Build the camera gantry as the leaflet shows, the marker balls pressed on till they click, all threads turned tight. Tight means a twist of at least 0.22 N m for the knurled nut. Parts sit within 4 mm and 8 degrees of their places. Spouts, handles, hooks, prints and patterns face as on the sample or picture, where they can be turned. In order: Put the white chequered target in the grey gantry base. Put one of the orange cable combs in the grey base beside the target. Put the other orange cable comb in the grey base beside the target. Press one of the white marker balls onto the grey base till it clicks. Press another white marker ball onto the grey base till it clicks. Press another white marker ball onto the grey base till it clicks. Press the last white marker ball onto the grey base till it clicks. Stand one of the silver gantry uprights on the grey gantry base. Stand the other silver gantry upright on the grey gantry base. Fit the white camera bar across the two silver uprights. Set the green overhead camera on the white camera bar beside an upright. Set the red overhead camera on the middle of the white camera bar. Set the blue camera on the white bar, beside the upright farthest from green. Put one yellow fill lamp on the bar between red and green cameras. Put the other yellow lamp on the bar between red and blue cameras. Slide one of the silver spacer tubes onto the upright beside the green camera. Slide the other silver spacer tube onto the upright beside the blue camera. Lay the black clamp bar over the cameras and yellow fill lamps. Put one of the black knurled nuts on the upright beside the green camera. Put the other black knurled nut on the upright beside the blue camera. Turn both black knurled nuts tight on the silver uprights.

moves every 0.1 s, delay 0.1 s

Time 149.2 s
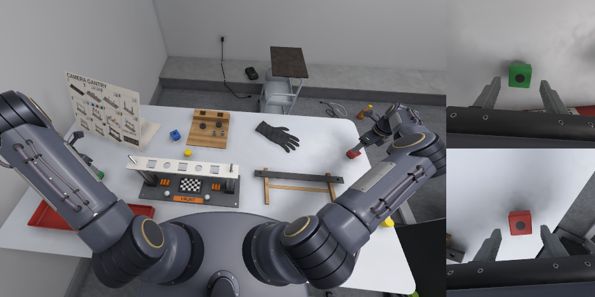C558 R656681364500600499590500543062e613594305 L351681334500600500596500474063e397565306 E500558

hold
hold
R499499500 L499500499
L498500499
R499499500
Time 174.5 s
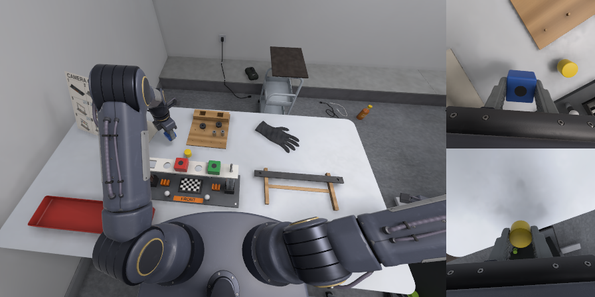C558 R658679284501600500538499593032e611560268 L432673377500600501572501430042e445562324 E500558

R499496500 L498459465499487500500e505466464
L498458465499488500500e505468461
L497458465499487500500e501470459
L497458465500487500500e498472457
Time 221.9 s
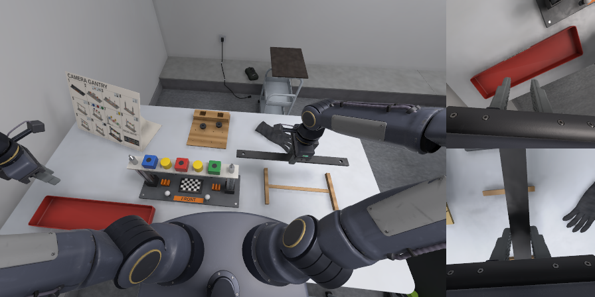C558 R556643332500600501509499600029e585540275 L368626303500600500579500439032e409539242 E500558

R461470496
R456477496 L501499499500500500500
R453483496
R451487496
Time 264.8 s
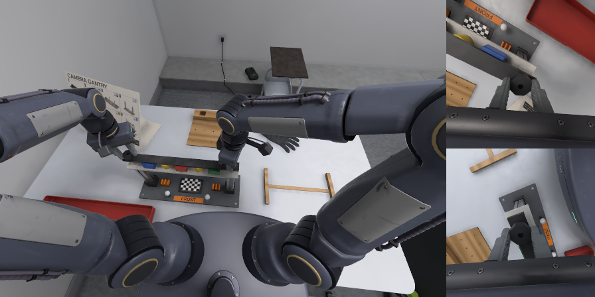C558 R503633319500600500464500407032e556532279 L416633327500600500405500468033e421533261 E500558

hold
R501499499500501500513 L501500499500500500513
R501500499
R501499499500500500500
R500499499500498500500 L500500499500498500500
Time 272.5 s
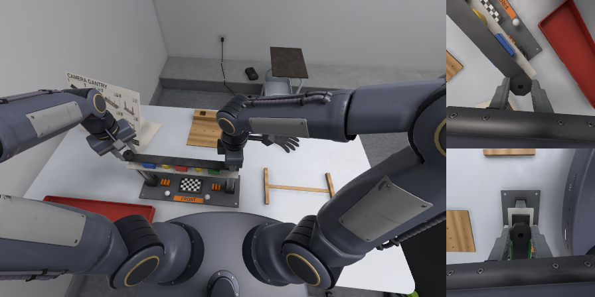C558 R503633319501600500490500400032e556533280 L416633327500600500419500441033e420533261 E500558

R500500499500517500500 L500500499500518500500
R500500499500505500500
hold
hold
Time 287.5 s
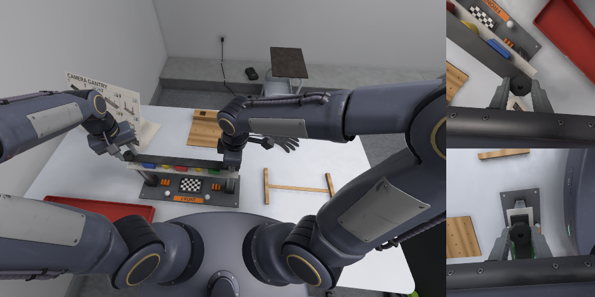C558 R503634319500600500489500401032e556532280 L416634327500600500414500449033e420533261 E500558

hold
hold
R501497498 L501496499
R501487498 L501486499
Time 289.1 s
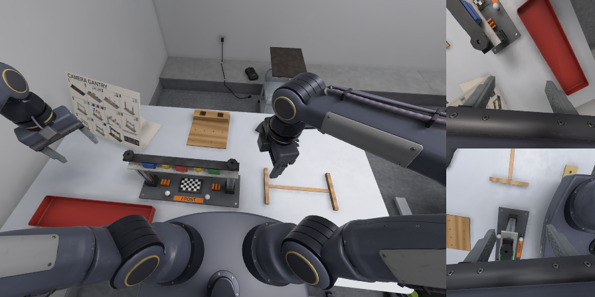C558 R528614311500600500515500401080e578535254 L391614320501600500430501428081e408539245 E500558

hold
hold
hold
R501500500
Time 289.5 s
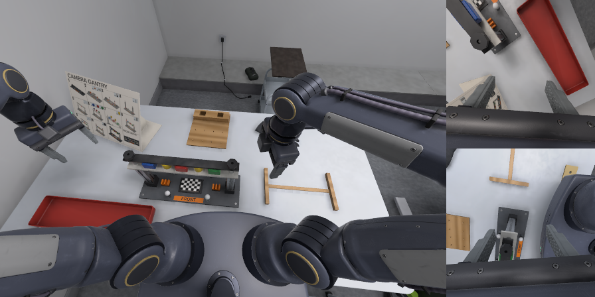C558 R528614311500600500515500401080e578535254 L391614320500600500430500429081e408539245 E500558

hold
hold
L500499499
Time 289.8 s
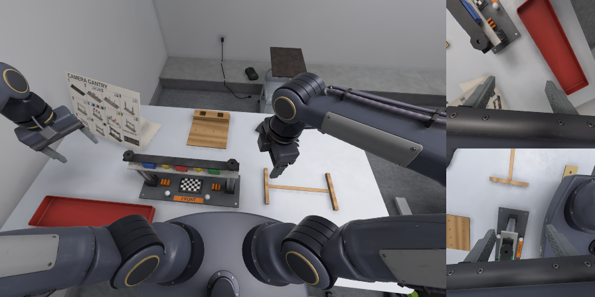C558 R528614311500600500515500401080e578535254 L391614320500600500430500429081e408539245 E500558

hold
hold
hold
hold
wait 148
done
